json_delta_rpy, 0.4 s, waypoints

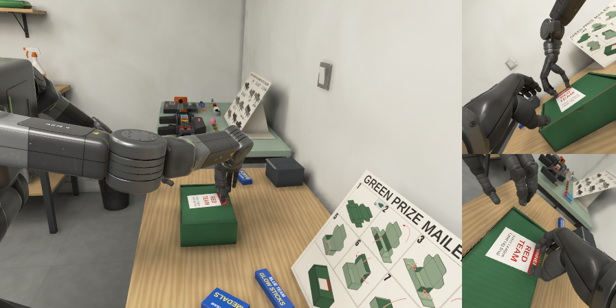R 570 -4 869, -1 0 -100, 12 99 0, 40, tips 13 20 124, 21 74 125, 4 75 126, -13 75 122, -28 77 109. L 451 63 912, 70 -14 -70, -68 16 -71, 58, tips 15 -11 125, 21 -83 126, 4 -84 125, -12 -84 122, -27 -86 109. Base. Camera 354 -852 1325, 26 90 -35, 97 -26 4

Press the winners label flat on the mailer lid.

{"right": {"position": {"x": -1.5, "y": 0.4, "z": -6.0}, "rotation": {"roll": 0.0, "pitch": -0.1, "yaw": 0.0}, "thumb": {"thumb_x": 2.1, "thumb_y": -0.9, "thumb_z": 0.8}, "index": {"index_x": -0.2, "index_y": 0.5, "index_z": 0.0}, "middle": {"middle_x": 0.0, "middle_y": -0.8, "middle_z": -0.8}, "ring": {"ring_x": 0.0, "ring_y": -0.2, "ring_z": 0.0}}, "left": {"position": {"x": 9.4, "y": 87.9, "z": 32.2}, "rotation": {"roll": 2.5, "pitch": 14.0, "yaw": -5.3}, "grip": 0.62, "thumb": {"thumb_x": 0.4, "thumb_y": 1.3, "thumb_z": 0.0}, "index": {"index_x": 0.4, "index_y": -0.1, "index_z": -0.1}, "middle": {"middle_x": 0.0, "middle_y": -0.9, "middle_z": 0.0}, "ring": {"ring_x": 0.0, "ring_y": -1.0, "ring_z": 0.0}, "little": {"little_x": -0.1, "little_y": -0.9, "little_z": -0.1}}, "base": {"forward": -0.1, "left": -0.1, "turn_left": 0.0}}
